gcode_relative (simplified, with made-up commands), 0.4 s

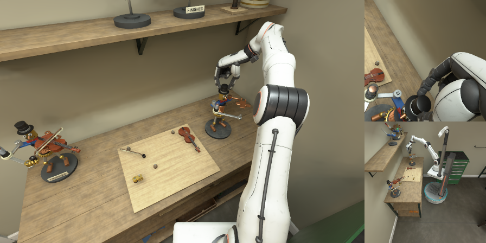R 768 -67 321, -2 -1 -100, 52 86 -2, 13, tips 10 41 177, 32 88 178, 10 63 98, -14 59 89, -31 57 80. Base. Head 0 45. Camera 24 156 803, 70 0 -71, 0 -100 0

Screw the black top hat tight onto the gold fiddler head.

G91 G1 X0.0 Y0.0 Z0.0 A0.0 B0.0 C0.0 S1.9
M100 (thumb) 1.7 -12.4 2.1
M100 (index) -7.3 11.9 3.2
